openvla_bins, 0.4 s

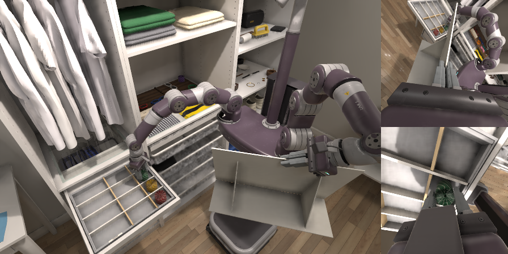R -255 244 1169, 4 77 63, 36 -60 71, 45. L 284 101 652, -60 26 75, 17 -88 44, 7. Base. Camera 959, -4 -78 -63

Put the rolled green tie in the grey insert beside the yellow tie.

128 128 128 128 128 128 174 128 128 128 128 128 128 0 128 128 128
